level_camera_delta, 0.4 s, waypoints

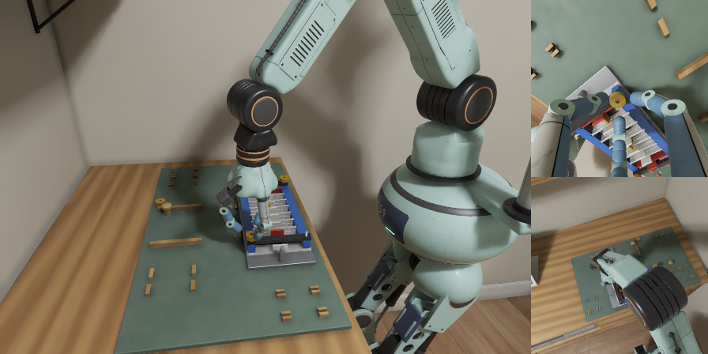R -21 412 569, -2 100 3, -51 -4 86, 35, tips 0 -26 147, 22 13 147, -22 13 146. Base. Camera 1353, 1 47 88, 100 -2 0

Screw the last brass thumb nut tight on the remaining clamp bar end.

R403491575499453498501i500499500m499500500 B500500500
